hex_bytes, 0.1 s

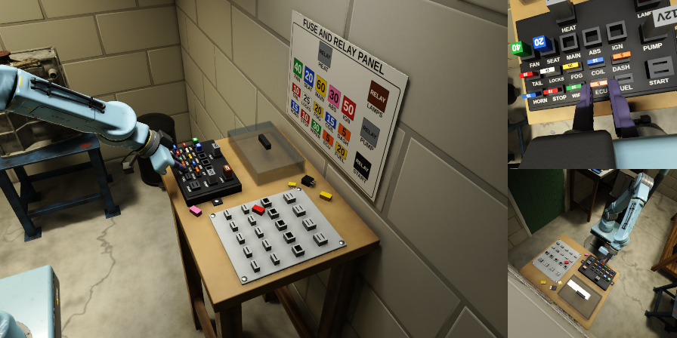R -195 603 773, 59 76 26, 41 0 -91, 17. Base. Camera 1509, 0 63 78, 100 0 0

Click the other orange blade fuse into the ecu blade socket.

800800800800800800FF9800800800
